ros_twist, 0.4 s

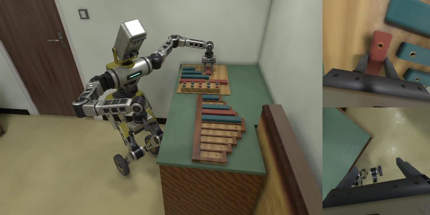R 502 -229 899, 0 0 -100, 0 -100 0, 110. L 144 696 811, 1 0 -100, -73 -68 0, 43. Base. Camera 1179 -609 1652, -64 48 -60, 64 77 -7

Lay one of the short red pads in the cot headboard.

right_twist: {linear: {x: 0.000, y: 0.000, z: 0.000}, angular: {x: 0.00, y: 0.00, z: 0.00}}
right_gripper: {position: 0.110}
left_twist: {linear: {x: 0.001, y: 0.000, z: 0.058}, angular: {x: 0.00, y: 0.00, z: 0.00}}
left_gripper: {position: 0.033}
cmd_vel: {linear: {x: 0.000, y: 0.000}, angular: {z: 0.000}}
